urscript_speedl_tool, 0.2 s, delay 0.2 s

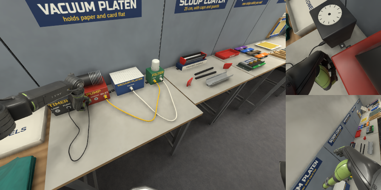R 146 -28 415, -66 19 73, 74 3 67, 96, tips 15 -12 123, 21 106 124, 4 106 125, -13 107 122, -28 104 102. L -348 553 483, 35 84 41, 77 -51 40, 0, tips 17 -36 105, 19 -57 107, 7 -45 63, -10 -43 56, -22 -42 51. Base. Camera 1403, 0 69 72, 100 0 0

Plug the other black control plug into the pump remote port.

speedl(in_tool([0.000, 0.001, 0.001, 0.00, 0.00, 0.00]), a=5) # right
rq_move(0) # right
set_thumb([0.000, 0.000, 0.000]) # right
set_index([0.000, 0.000, 0.000]) # right
set_middle([0.000, 0.000, 0.000]) # right
set_ring([0.000, 0.000, 0.000]) # right
set_little([0.000, 0.000, 0.000]) # right
speedl(in_tool([0.021, 0.006, 0.000, 0.00, 0.00, 0.00]), a=5) # left
rq_move(254) # left
set_thumb([0.000, 0.000, 0.000]) # left
set_index([0.000, 0.000, 0.000]) # left
set_middle([0.000, 0.000, 0.000]) # left
set_ring([0.000, 0.000, 0.000]) # left
set_little([0.000, 0.000, 0.000]) # left
set_base([0.000, 0.000, 0.00])
